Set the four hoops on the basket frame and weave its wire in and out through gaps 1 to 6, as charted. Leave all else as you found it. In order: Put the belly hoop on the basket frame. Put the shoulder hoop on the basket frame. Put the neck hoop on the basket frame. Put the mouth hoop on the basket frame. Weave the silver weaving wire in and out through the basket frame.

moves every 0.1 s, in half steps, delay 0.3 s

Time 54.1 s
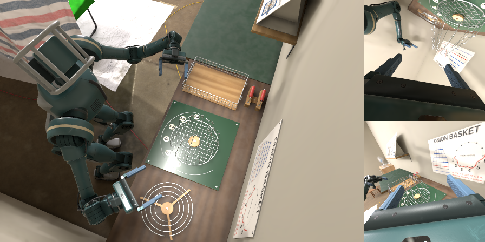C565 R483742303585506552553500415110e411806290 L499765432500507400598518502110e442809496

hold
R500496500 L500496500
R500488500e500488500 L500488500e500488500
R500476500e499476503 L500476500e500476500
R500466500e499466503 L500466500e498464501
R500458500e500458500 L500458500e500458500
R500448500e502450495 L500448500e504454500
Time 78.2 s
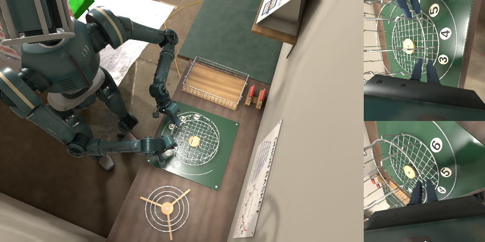C565 R505800361551580530427559466013e401770346 L505804389542583462433556549013e492760483

R470468471500502500500 L471464493
R466478455500504500503 L459470468499504498500
R462494432500506500500e465510474 L449478437500508500500
R457506414502508499500 L443486415500508500500
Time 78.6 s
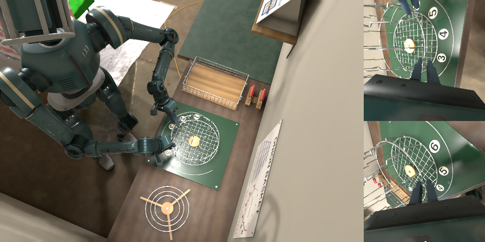C565 R501795358552580530427559467013e398771343 L501798389542583462433556549013e492760483

R454512404502508499500 L440490405500510500500
R455514402500508500500 L440494405500510500500
R456514405500508500500 L448498406500510500500
R454512404500510500503 L454504400499510498503
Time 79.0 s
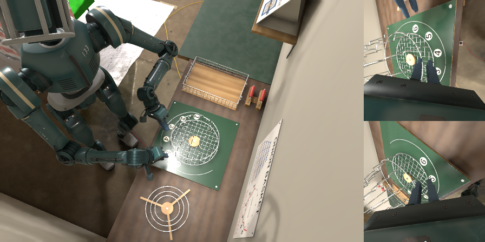C565 R491796339554580527425560471016e389773336 L489795372539582459437556553013e491767463

R453512403500510500500 L463512397500510500500
R454512404500508500504 L472520396498512501500
R456512403500508500500 L484528397498512501500
R456512403502510499500 L490532396497510499505
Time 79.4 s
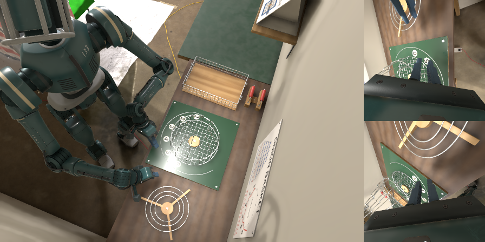C565 R483798321555580524424560476019e382772330 L480795353537582457440557557016e487769446

R456512403502510499500 L494534398497510499500
R457514407500510500500 L496536402498510501500
R470520425500508500500 L502538421500508500500
R487528448500506500500 L506540442
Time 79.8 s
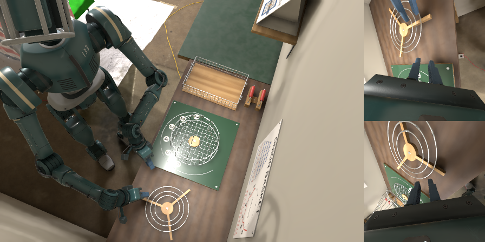C565 R472802296557579520422561482020e375768323 L476803327533582454445557562021e478767424

R506534474 L512538459497502499500
R519532497 L513536474
R515520506 L512524489
R505508502
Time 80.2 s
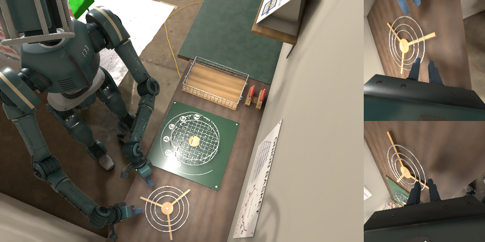C565 R468807284558579518422560486020e375766320 L476810313531582453448557564021e471764414

L502502499
hold
hold
hold
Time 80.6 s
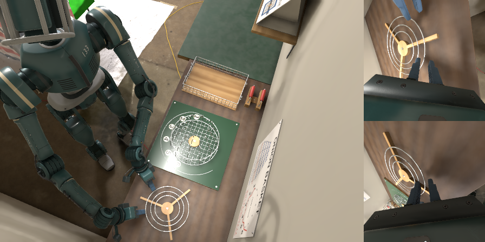C565 R471811284558580517422560486020e379765321 L478814311531582452448557563021e469763411

R506508503500500500497 L504508495500500500496
R514516504500500500495 L509518491500500500494
R516520505 L508520489
R515518503 L508518489
R514518504 L506516490
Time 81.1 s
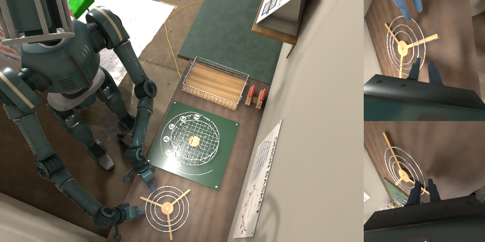C565 R472812285558580518422560486020e380765322 L479815310531582452448557563016e467763410

R511514503 L504514491
R505508502 L504508495
hold
hold
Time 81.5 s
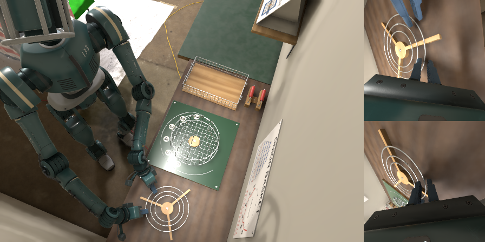C565 R475815286558580518422560485015e384764323 L480819308531582452448557563015e465762408

R500502500500500500485 L500502500500500500485
hold
R500500500
L499500498
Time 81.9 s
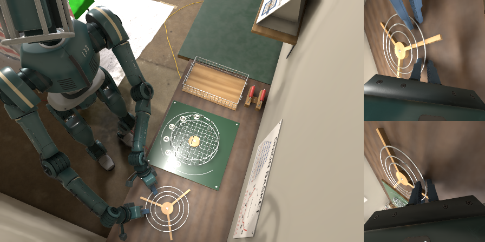C565 R475816286558580517422560485015e385763323 L481820307531582452448557563015e465762407

hold
hold
hold
hold
R501480502 L497482499
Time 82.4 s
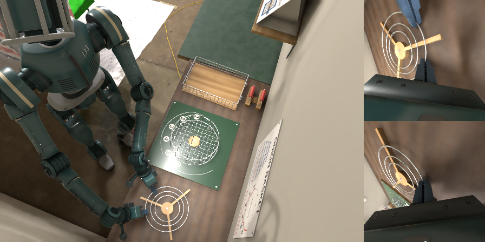C565 R475817286558580517421560485002e385763323 L481820307531582452448557563002e465762407

R501460502 L498462501
R504446507 L501448506
R509440516 L506442515
R515432531500498500500 L510434531501498502500e545492528
R522424543500496500500 L515426544501494502500
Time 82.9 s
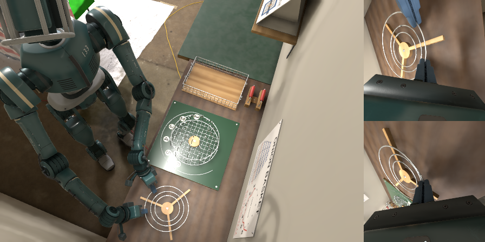C565 R475809286558580517422560485002e382764322 L481813308531582452448557563002e468761409

R524420551500496500500 L519422551500494500500
R525418553502496499500 L520418553500494500500
R523418554502496499500e520492503 L518418554501494502500
R522418552502494499500 L520418553501494502500
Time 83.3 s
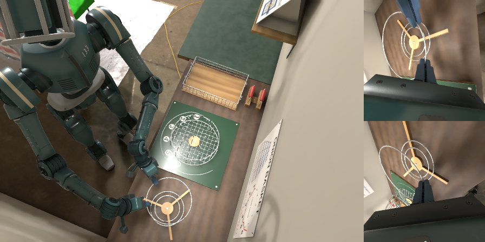C565 R478796294557580518422560483002e381763321 L484799315532582453446557562002e475760414

R525418553500494500500 L520418553500494500500
R525416553500494500500 L521418555500494500500
R524418555 L522420556500494500500
R525424557502496499500 L521424559503494501500
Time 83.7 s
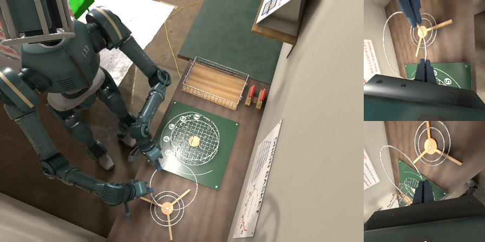C565 R482777305557580521423560480002e385761321 L488781327534582454444557560002e484757421

R528432562502492499500 L525432566503492501500
R530444570500492500500 L526444572500492500500
R535460579500492500500 L531460581500492500500
R538472584500492500500 L532472587502490499500
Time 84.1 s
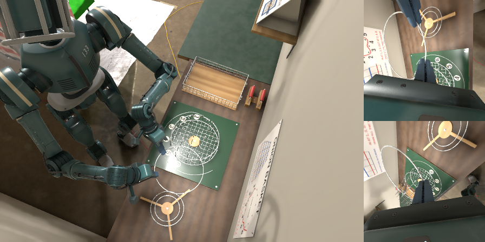C565 R488758320556580524424560476002e394754322 L493762342536582456441557557002e493752429

R537486587500492500500 L533486589502490499500
R538494589500492500500 L534494591500490500500e527490586
R539498591502490499500 L534500593500490500500e527478597
R538504589502490499500 L533504592501490502500e517484596
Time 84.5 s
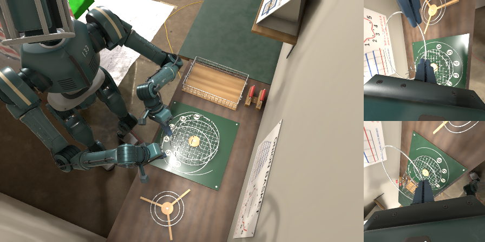C565 R496752338554580526426560471002e403751328 L499755360539582458438557553002e498751442

R534518577500492500500 L529518580503492501500
R527538561500494500500 L523536563502494499500
R517560534 L514560538
R507574512 L506574515500498500500
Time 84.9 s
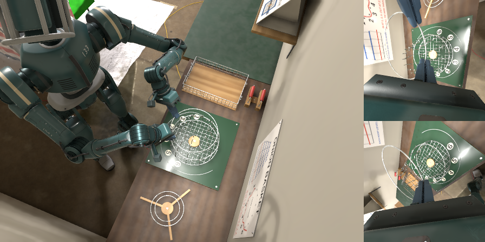C565 R503752356553580530428560467002e409750334 L505756378541582460434557549002e502748458

R503568501 L500568504
R501550497500500500500 L500550500
R499528498 L498526501
R500510500 L499510503502500499500
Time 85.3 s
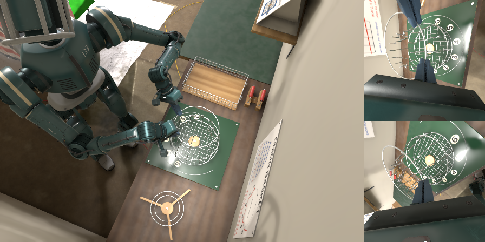C565 R506765362552580531428560465002e410755339 L507769384542582461433557548002e500752473

hold
R501500497
hold
hold
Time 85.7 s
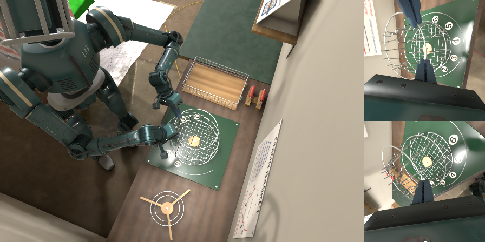C565 R507771362552580531428560465002e408758340 L507774384543582461433557548002e498754475

R502522499 L501520502
R505544502499500498500e492522514 L502544503501500497500
R506554503500500496500 L505552504
R505552502 L505552504501500497500
R503544501 L502542503
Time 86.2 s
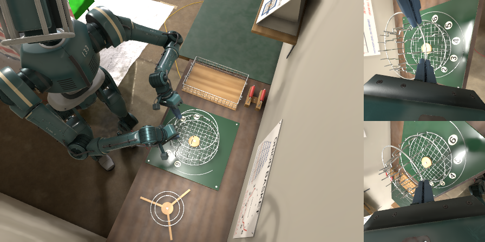C565 R507775362552579531429561465002e408760341 L508779385543582462434558548002e497756476

R502532499 L499532503
R502526499 L498526501502500499500
R502522499 L498522501
R500516500 L499516503
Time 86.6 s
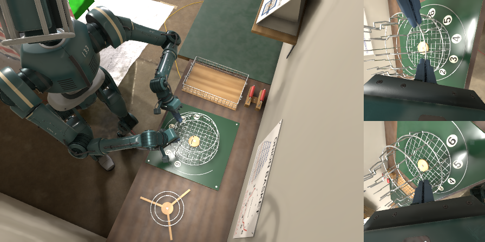C565 R508784363553578532430562465002e406764343 L508788385544581462434558548002e495758478

R502506499
hold
hold
R502500499500500500511 L498502501500500500511
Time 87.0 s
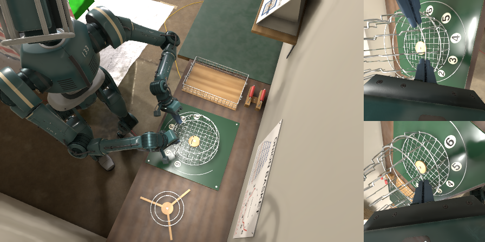C565 R508788363554578531430562465002e405765344 L508791385545581462435559548002e494759479

hold
L500498500
hold
hold
hold
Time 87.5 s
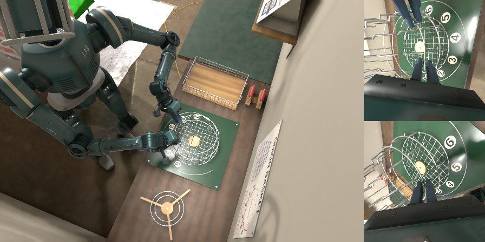C565 R508788362554578531430562465013e405765344 L508792385545581462435559548013e494759479

R490484494 L492486507
R478470485 L483472511
R468474467500502500500 L470470499500502500500
R466486450500504500500 L458478478501506502500
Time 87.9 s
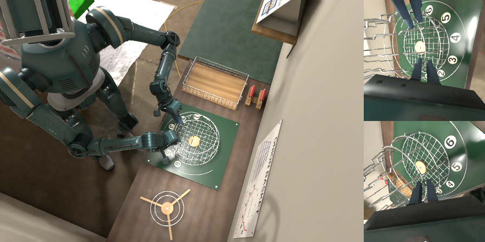C565 R508788363553578531430562465013e405765344 L508791385545581462435559548013e494759479

R462504427503506501500 L445496450499508503500
R460520412503508501503 L441512430498508501500
R458528404501508502500 L437520420500508500500
R457528402501508502503 L436518419499510503500
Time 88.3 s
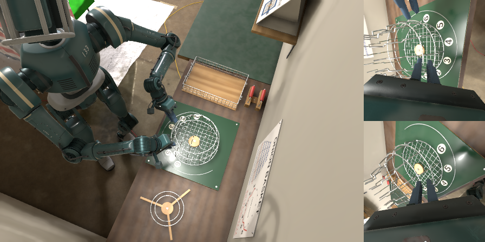C565 R501783354554578530429562467013e400766339 L500786383543581461436558550013e495759476

R457528402503510501500 L442520416499512503500
R458528404501510502500 L450522414498510501500
R458528404501508502500 L461524409498510501500
R457526402501508502500 L473526405499510503504
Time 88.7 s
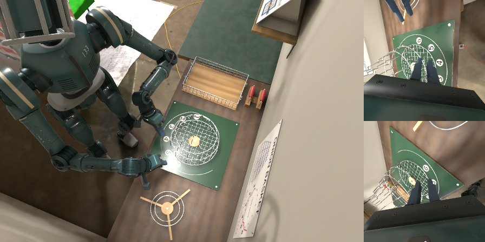C565 R491790329556578527426562473018e388768329 L485791363539582457439558555013e490768453

R457526402501510502500 L485528403499510503500
R458528404500510500504 L493530405498510501505
R457528402502508499500 L501532403498510501500
R462526407503508501500 L504532404498510501503
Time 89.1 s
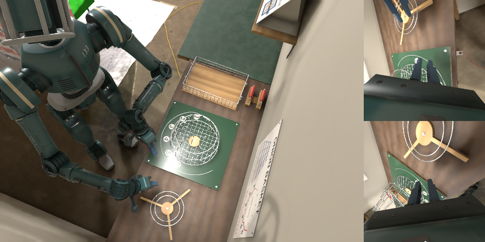C565 R483796310556579524424561478018e383767325 L479796345535582454442557558017e485769440

R473532423501508502500 L506532408497510502500
R491538450500506500500 L506530416497508502500
R508538477 L510532431498506501500
R520534498 L511536446
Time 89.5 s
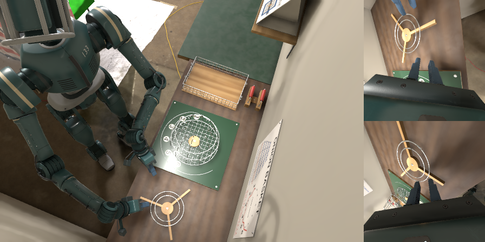C565 R474802289557579522422561484022e380763320 L479803323531582452446557562022e478767424

R515522506 L512536464498502501500
L512532480
L509518491
L504506495500500500500
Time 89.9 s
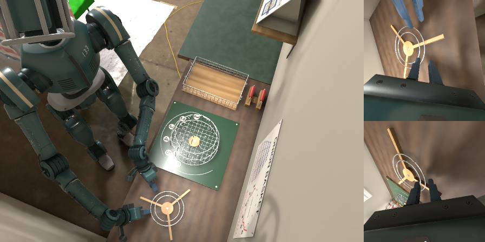C565 R477810285558579521422561485022e385760320 L481810309528582450448557564022e471762412

L503502498
hold
hold
R505510502500500500496 L504508495500500500495
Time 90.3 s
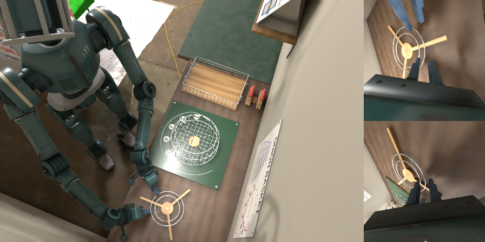C565 R477810285558579521422561485022e385760321 L482814306528582450448557564022e468761409

R514520504500500500493 L508518489500500500493
R516522505 L507520487
R514520504 L508518489
R512518505 L506516490
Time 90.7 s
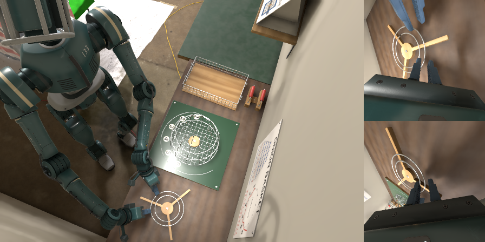C565 R478812286558579521422561485015e388759321 L483816305528582449448557564015e466760407

R511514503 L505516493
R506508503
R502502499 L501502497
hold
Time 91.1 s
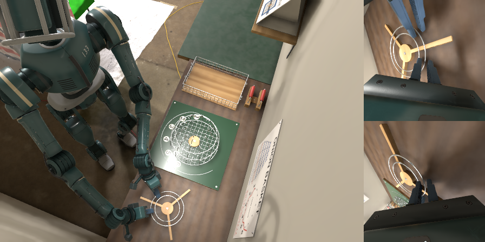C565 R481816287558579521422561485015e392758323 L484819303528582449448557564015e464759404

R502500499500500500485 L502502499500500500485
hold
hold
hold
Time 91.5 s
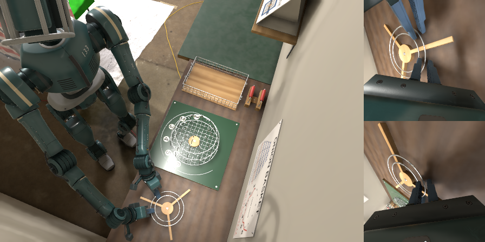C565 R481817287558579521422561485010e393757323 L485820303528582450448557564011e462758403

hold
hold
R500484500 L497482499
R500464500 L498464501
R501450506 L501450506
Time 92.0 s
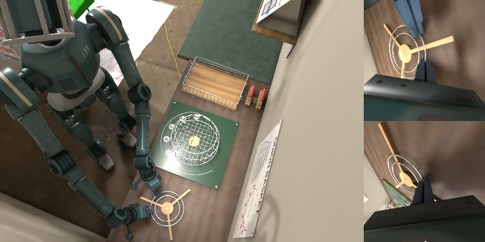C565 R481817287558579521422561485002e393757323 L485820303528582450448557564002e462758403

R506446515500500500500 L506444515
R514442529501498502500 L512440530500498500500
R519438542501496502500 L516436541500496500500
R521432550498496501500 L518432549498494501500e553498546
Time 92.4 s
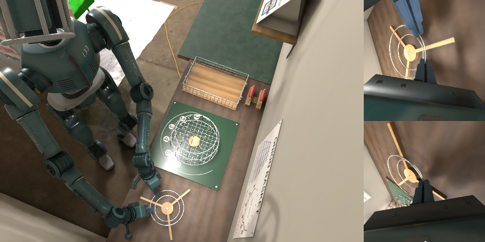C565 R481810287558579521422561485002e389758322 L485813303528582450448557564002e466758405

R520430553500496500500 L520430553
R521430555500496500500 L521428555501496502500
R523430554500494500500 L521428555501494502500
R523428554500494500500 L522426556500494500500
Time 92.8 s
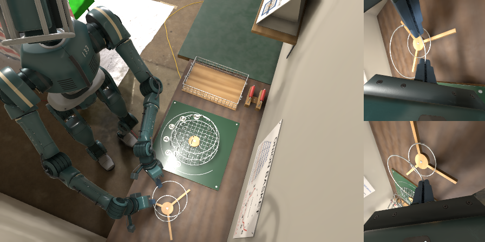C565 R485793298557580522422560482002e387759321 L488797314530581450446557562002e479758416

R523428554500496500500 L524426555500494500500
R523426554500496500500 L524424555500494500500
R523426554500494500500 L524424555500494500500
R522430556500494500500 L523430558501492502500
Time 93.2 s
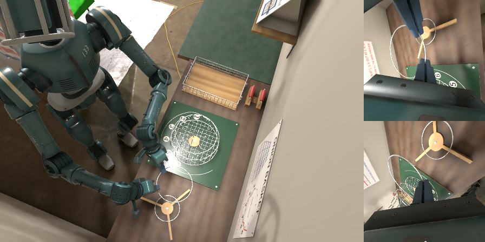C565 R489777310556579524423561480002e391757322 L493781326531582451444557560002e488756425

R524434560500494500500 L525434562501492502500
R527444565500494500500 L529442569500492500500
R530456570501492502500 L530454575500492500500
R533468576499492503500 L533468580500490500500
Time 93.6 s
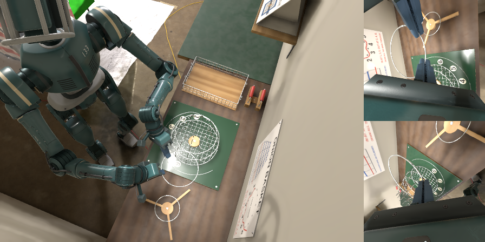C565 R494761323555579526424561477002e398751323 L497764339533582453441557558002e494751432

R533480580498490501500 L535480584500490500500
R534490582500490500500 L534490586502488499500
R535498584500490500500 L535498588502488499500
R534502582500490500500e537496546 L534502586501488502500
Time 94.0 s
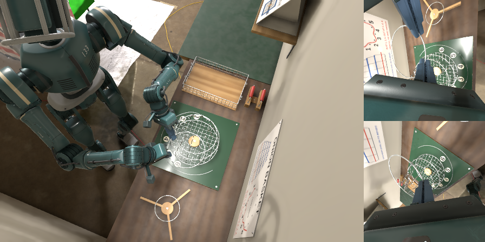C565 R501752339553579529425560472002e407747329 L503755356535581454439557554002e499750444

R534506577498490501500 L534508582501488502500
R525530557 L525530562
R515554531500496500500 L516554537502494499500
R506558510 L508558514
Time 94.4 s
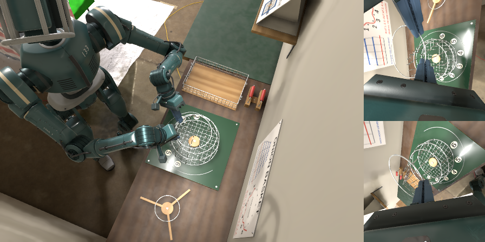C565 R507751356552579532427561468002e413746336 L509754372538582456435557551002e501750457

R503548501 L505548504
R501528497 L502528503
R501514497 L501512502
hold
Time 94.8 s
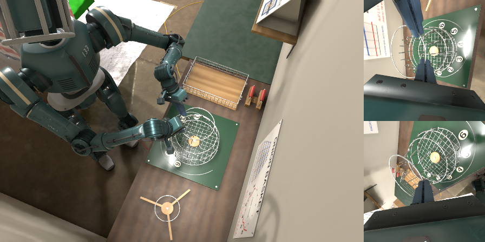C565 R512761365550579534428561466002e414750342 L512764381539582458434557548002e499754471

hold
hold
R503522496497500499500 L503520501
R503540496 L504540500501500497500
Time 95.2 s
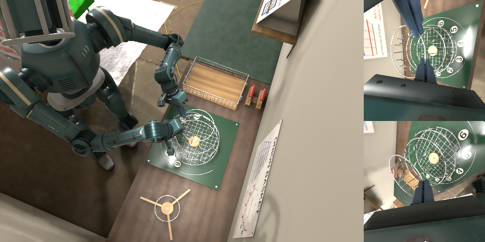C565 R512763365550579535428561465002e414751342 L512767381540582458433557548002e499754471

R503548496499500498500 L504546500500500496500
R503544496498500497500 L504544503
R503536496 L501536502
R501530497 L501530502
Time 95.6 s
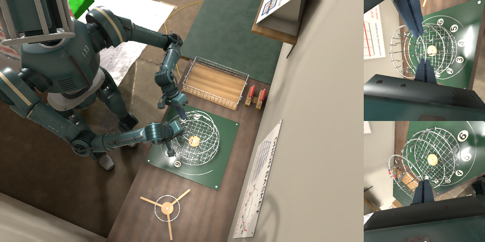C565 R512768365551579534429561465002e413752342 L513772381541581458434558548002e498756472

R500526496 L500526500
R500522496 L500522500
R501516497 L501514502
L501508502
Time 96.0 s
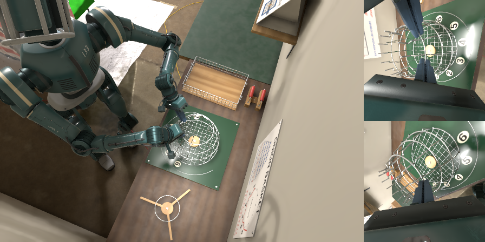C565 R513776365552578534430562465002e412756343 L513779381541581458435559548002e496758475

hold
hold
R500506496501500502511 L500504500502500499511
hold
R501506497
